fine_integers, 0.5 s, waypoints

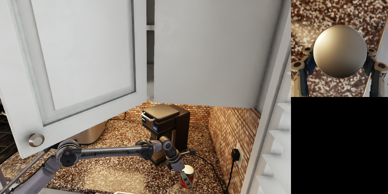R 703 -207 50, 41 -24 -88, -50 -86 0, 68. Camera 173 -618 731, 54 76 -37, 82 -58 -1
70275,-20715,5040,28272,-7643,7076,6801

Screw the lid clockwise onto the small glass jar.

63631,-16901,5831,28458,-7317,7054,5801
